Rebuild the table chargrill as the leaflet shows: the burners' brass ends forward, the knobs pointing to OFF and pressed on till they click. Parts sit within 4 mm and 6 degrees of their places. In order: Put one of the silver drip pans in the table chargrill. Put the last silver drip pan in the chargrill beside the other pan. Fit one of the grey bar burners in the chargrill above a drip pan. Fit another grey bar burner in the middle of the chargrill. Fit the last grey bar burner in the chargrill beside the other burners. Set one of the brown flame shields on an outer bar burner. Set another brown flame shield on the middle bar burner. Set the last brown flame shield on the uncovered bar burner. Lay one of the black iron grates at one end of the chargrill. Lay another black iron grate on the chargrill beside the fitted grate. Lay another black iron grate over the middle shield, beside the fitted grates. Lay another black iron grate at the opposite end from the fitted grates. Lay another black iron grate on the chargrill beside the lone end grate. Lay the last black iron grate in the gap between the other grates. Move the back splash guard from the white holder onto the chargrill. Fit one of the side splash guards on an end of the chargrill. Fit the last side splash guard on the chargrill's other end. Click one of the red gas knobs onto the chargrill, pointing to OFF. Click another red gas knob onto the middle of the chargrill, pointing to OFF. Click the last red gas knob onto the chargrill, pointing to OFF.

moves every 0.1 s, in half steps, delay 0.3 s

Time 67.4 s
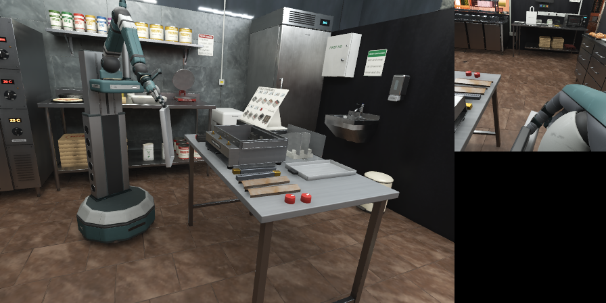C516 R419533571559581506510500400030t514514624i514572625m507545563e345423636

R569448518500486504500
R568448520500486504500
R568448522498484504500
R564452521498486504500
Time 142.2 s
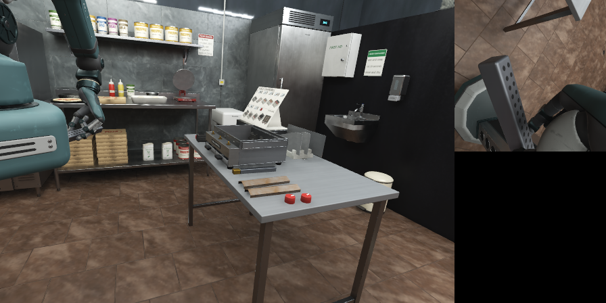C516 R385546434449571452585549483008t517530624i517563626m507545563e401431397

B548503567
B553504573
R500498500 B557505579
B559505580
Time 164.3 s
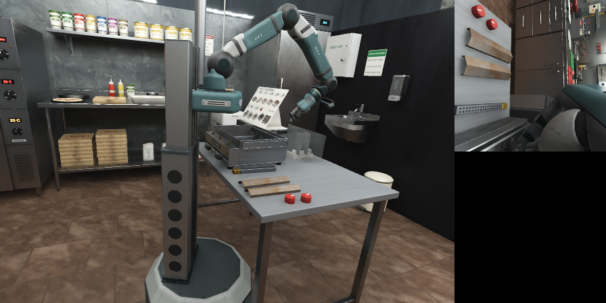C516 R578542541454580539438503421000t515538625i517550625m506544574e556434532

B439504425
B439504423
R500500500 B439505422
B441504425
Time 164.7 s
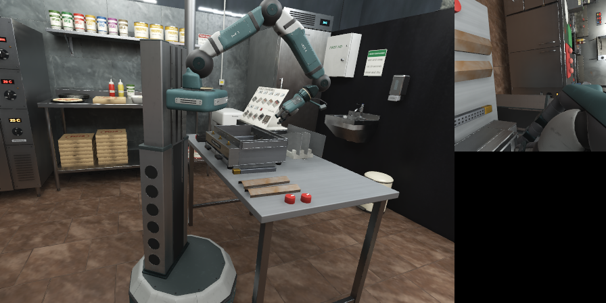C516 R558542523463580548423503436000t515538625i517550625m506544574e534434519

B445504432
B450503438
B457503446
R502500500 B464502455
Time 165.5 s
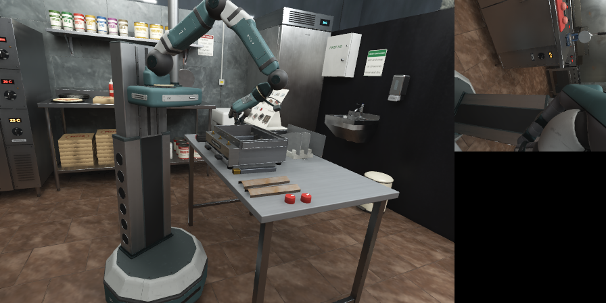C516 R510542502485580558404503471000t515538625i517550625m506544574e486434508

hold
hold
hold
B500500500
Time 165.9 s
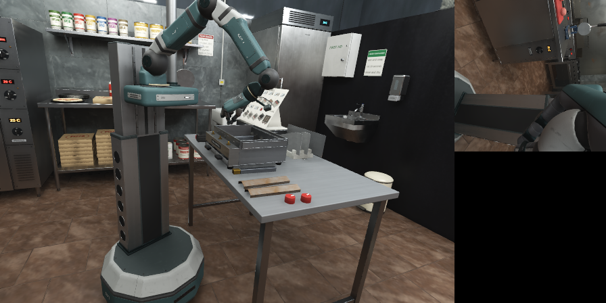C516 R504542502488580558403503475000t515538625i517550625m506544574e480434508

hold
R502500502
R513506511496498500500
R529512525490496499500
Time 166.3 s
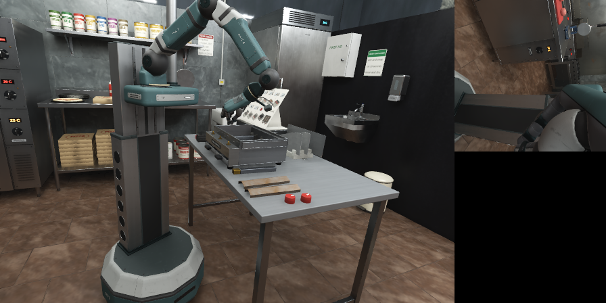C516 R504542502488580558403503475000t515538625i517550625m506544574e480434508

R548520543484494498500i500502500
R558524555482494498500
R564528561480494498500
R568530562478496496500
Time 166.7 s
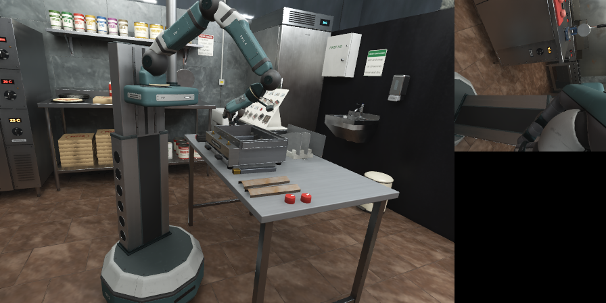C516 R507544505487582555404502473000t515538625i517550625m506544574e482435511

R569532564479498494500
R570532562481498492500
R559536553483500492500
R546540539487502495500
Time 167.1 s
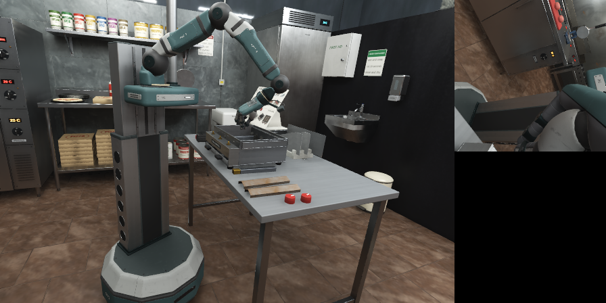C516 R521550518486590542405499469000t515538625i518550625m506544574e490441522

R528540521492502495500t500502499
R511536505
R502522498t500503498
Rt500504499m500500499
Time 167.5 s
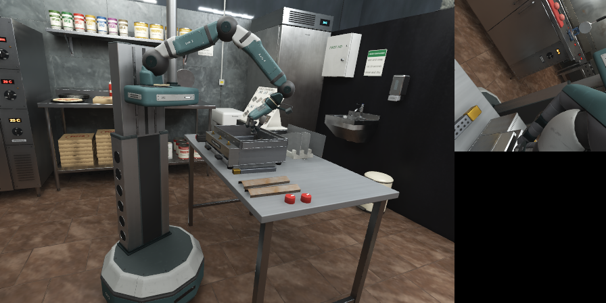C516 R534558530489595529405499469000t515538625i518550625m506544574e497451531

Rt500505499i500501500
R498500498500500500500t500505499i500500499m500500497
Rt500504499i500501500
R500500500t500503499i500502500m500500499
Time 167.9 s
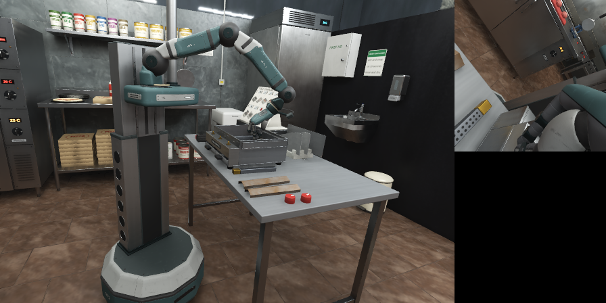C516 R535563530491595528405500469000t515538624i518550625m506544574e498455532

hold
hold
R500520500i500502500
R500540498i500502500
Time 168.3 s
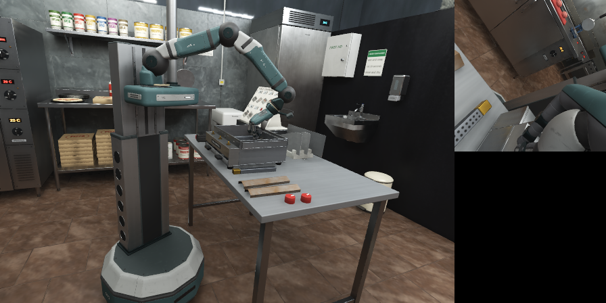C516 R535563530491595528405500469000t515538625i518549625m506544571e498455532

R500552498i500502500
R502554498i500502500
R500554500i500502500
R502554500i500502500
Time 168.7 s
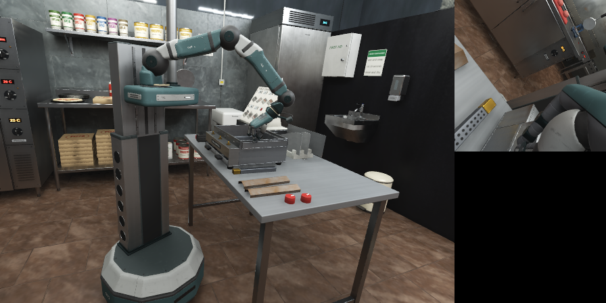C516 R535569530491595528405500469000t514538624i518549625m506544571e499458532

R502556500i500502500
R502556500
R500554498
R500552498
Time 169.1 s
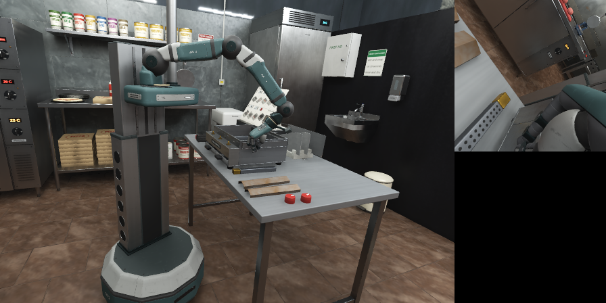C516 R536581530491595528405500469000t515538624i518549625m506544571e502467532

R500546500
R502538500
R500534500
R500530498
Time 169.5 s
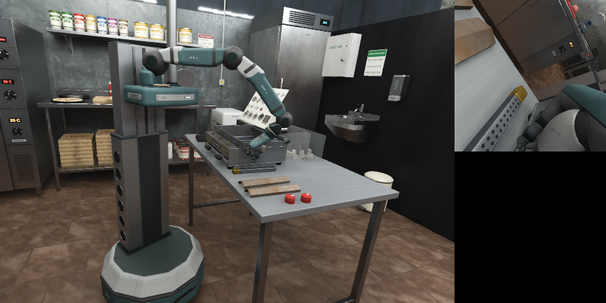C516 R536592530490595528405500469000t515538624i518549625m506544571e504478532

R503520490500502500500
R506510483500504500500
R507504475500506498500
R507502473500506498500
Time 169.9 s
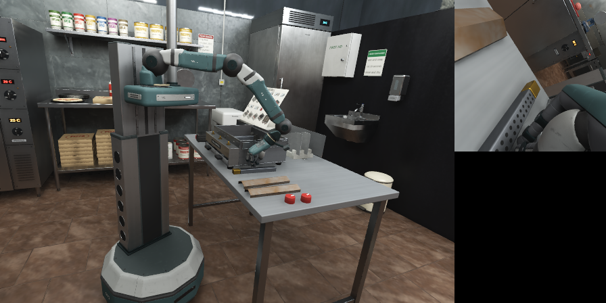C516 R536599530491595528405500469000t515538624i518549625m506544571e504485532

R509500471500506500500i500503500
R509500471500508500500
R509500473500506500500t500505498i500500499
R507500477500506500500t501509497i500496498m500500499
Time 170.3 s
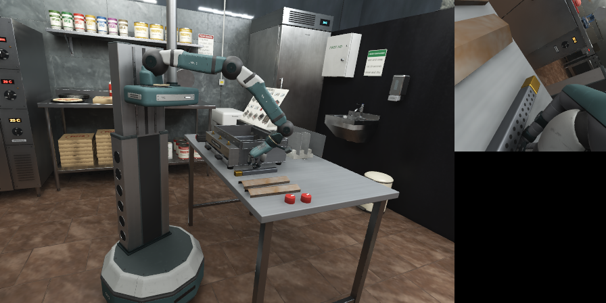C516 R538600525492595529404500473000t515538624i518549625m506544571e504488528

R504500486m500500498
Rt501509498i500496498m500500497
Rm500500497
Rm500500497
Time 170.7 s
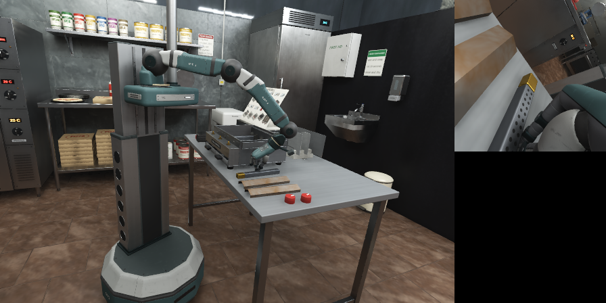C516 R540600519493595529403500478000t514539624i518549625m506544571e503491524

Rt501507499i500499500m500500499
Rm500500502
Rt501504499i499501500m500500504
Rt502512496i501491496m500500503
Rt502513496i501489496m500500499
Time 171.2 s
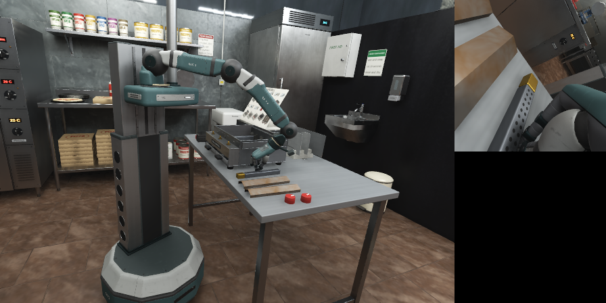C516 R540600519493595529403500478000t514539625i517550625m506544567e503492524

Rt501503499i500501500m500500499
Rt502502500i500502501m500500501
Rt502502499m500500504
Rt501503499
Rt501506498i500497499
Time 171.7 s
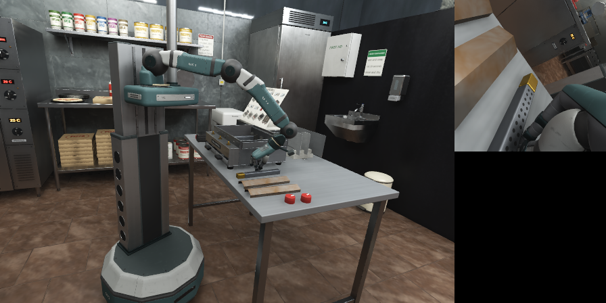C516 R540600519493595529403500478000t513540625i517549625m506544569e503491524

Rt501506498i501496498m500500499
R500496500m500500497
R500478500t501503499i501500500m500500498
R502456500t501502499i500502500
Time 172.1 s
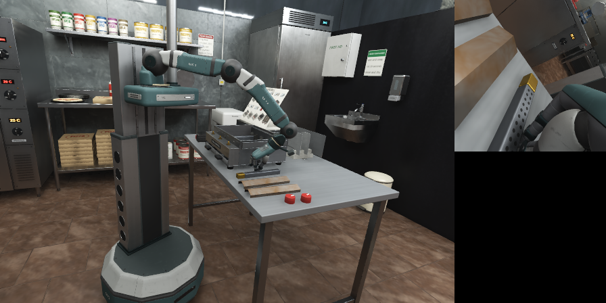C516 R540600519493595529403500478000t514540625i517551626m506544573e503491524

R508444503503496494500t501501499i499504501m500500501
R515442506505490489500t501499500i499506501m500500503
R525458511510482483500t501495499i499511501m500500503
R533478514510478479500t501497500i499508501m500500503
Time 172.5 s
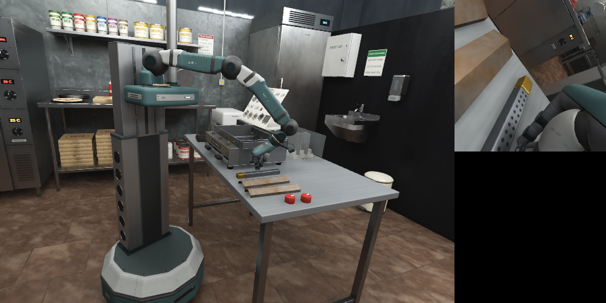C516 R540596519494595529403500478000t514539625i518550625m506544571e503487524

R534486516511476477500t501494500i499509499
R535488514511476477500
R535488514509476477500t500495500i499506499
R535488514509476475500t500495500i499506500
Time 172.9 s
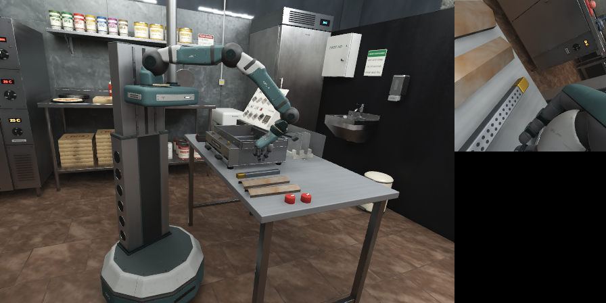C516 R545587521501594534407514467000t515535624i517557626m506544574e503475525

R535488514507474477500t500495500
R535488514507474477500t500495500i499505500
R535486514505474476500
R535484514505474476500t500496500i500504500
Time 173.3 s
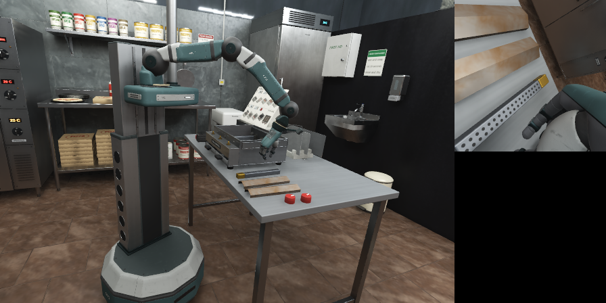C516 R553584525511590542418532452009t515530624i516564625m507544575e502469527

R533484514505474476500
R531484513503474476500t500497500i500503500
R531480513502474478500
R531478515500472478500i500502500
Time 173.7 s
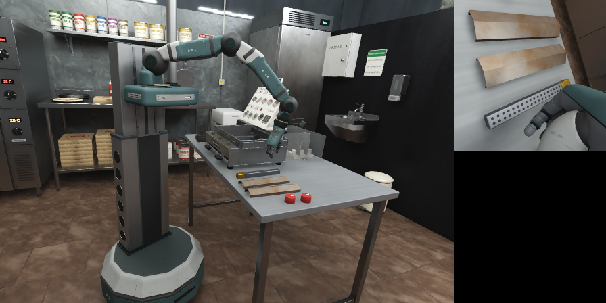C516 R561581528517586549436547439016t515525624i515569625m507544575e501464529

R530476517500472478500
R528474517498474478500
R529472515498474478500i500499500
R525472515498474478500
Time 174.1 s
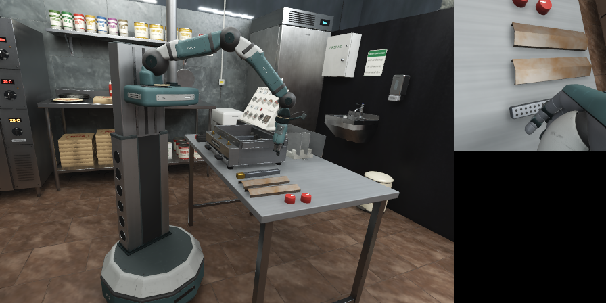C516 R568577532520582554458557429020t515522624i515572625m507544575e500459531

R524470517496472477500
R526468517496472477500
R526468517494474477500
R526468517494474477500
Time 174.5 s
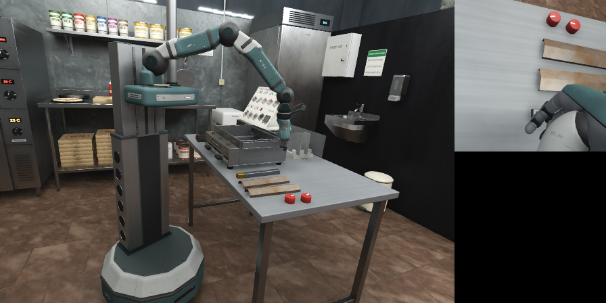C516 R574571536522579558483561423020t515522624i515572625m507544575e498454532

R524470519492474479500
R524470519492474479500
R522472517492476479500
R521474514492480481500
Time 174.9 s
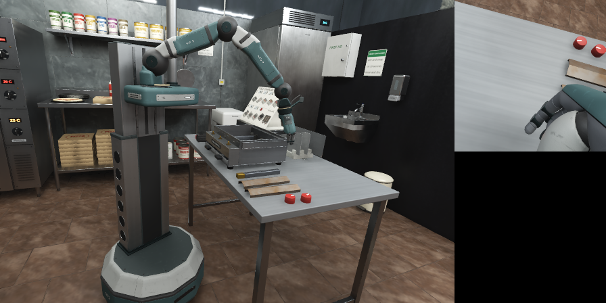C516 R580564539523577559510559420020t515522624i515572625m507544575e496449534

R517480512495486487500
R511488509497490492500
R506494505
R500498500500498498500
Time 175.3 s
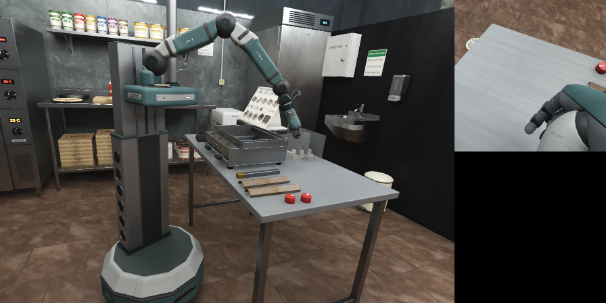C516 R585558543524577559533551420020t515522624i515572625m507544575e494445536

hold
hold
R500500500500500500500 B499500499
B495500491
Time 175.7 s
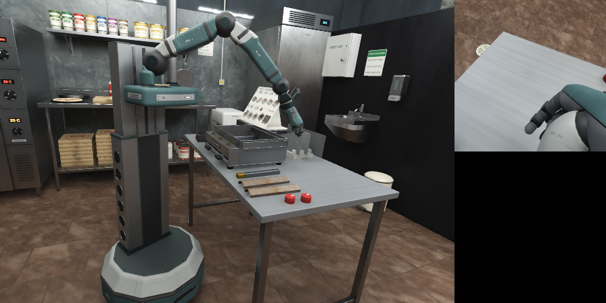C516 R587556544524577559538548421020t515522624i515572625m507544575e494445536

B486500477
R498498498 B476501460
B467502447
B461502438
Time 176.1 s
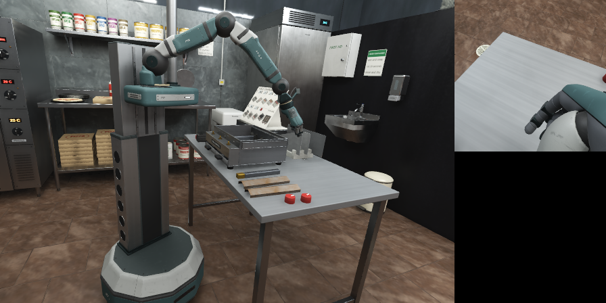C516 R586557543524577559538548421020t515522624i515572625m507544575e493445536

R498500500 B458502434
B457503431
B460502434
B465502444
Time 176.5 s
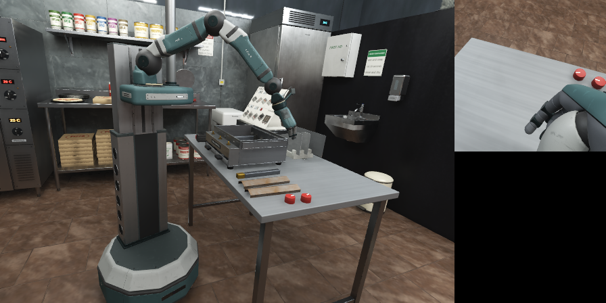C516 R574556526533577554526548416020t515522624i515572625m507544575e481445533

R502500500 B472501455
B481501470
R502500500 B491500487
R502502500
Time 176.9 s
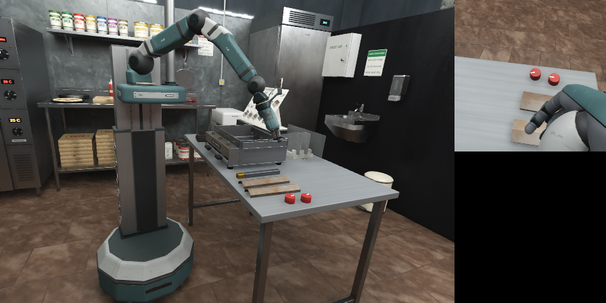C516 R555556507543577547509548413020t515522624i515572625m507544575e465445531

R502502500
hold
hold
hold
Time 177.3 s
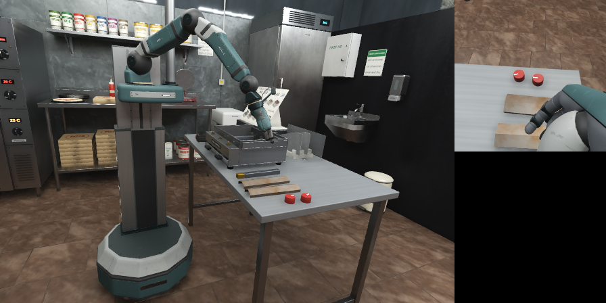C516 R549556503545577544504548412020t515522624i515572625m507544575e461445532

hold
R495516506496494496500
R488532515491488493500
R481548522485482488500
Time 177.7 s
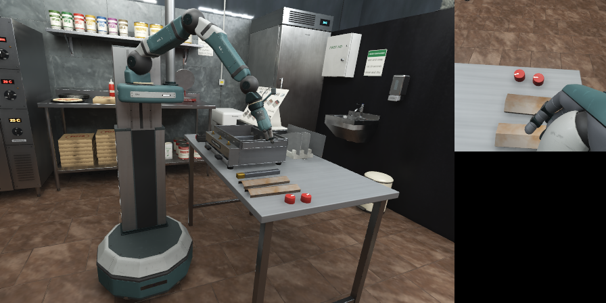C516 R550556503545577545504548412020t515522624i515572625m507544575e461445532

R477560526481478486500
R477566528480476484500
R477568530480476484500
R477570528479480486500
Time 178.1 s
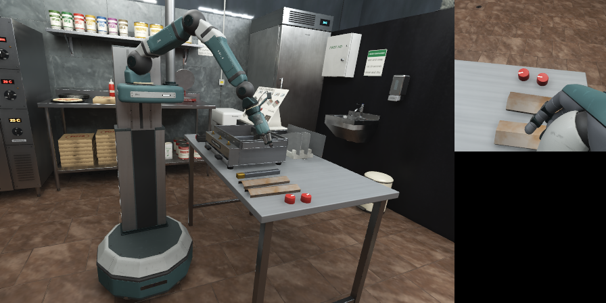C516 R547563505546578543514542410020t515522624i515572625m507544575e462446532

R479570524483482488500
R488560517489490493500
R495544508
R498524502
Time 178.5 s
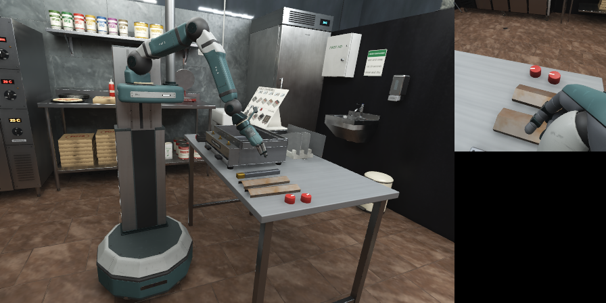C516 R543577511547579539533525409020t515522624i515572625m507544575e466453532

R498508500500500500500
hold
hold
R500518498
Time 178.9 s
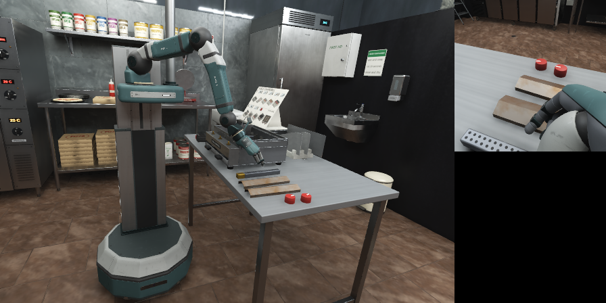C516 R541587513548579537538519410020t515522624i515572625m507544575e469461532

R502538498
R502550500
R500550500
R498542500
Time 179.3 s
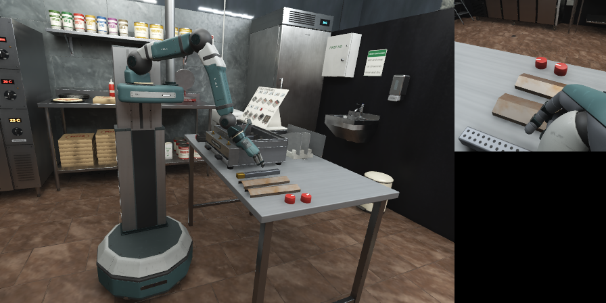C516 R541590513548579537538519410020t515522624i515572625m507544575e469463532

R498530498
R498516498
hold
hold
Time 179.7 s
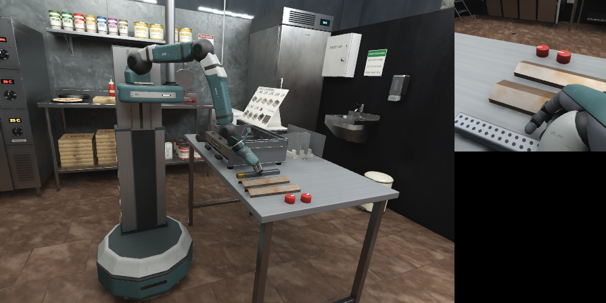C516 R541600513548579538538520410020t515522624i515572625m507544575e471472531

Rt500505500i499496500
R500502500500500500500
Ri499496500
Rt500504500i500496500
Rt500499500i500496500
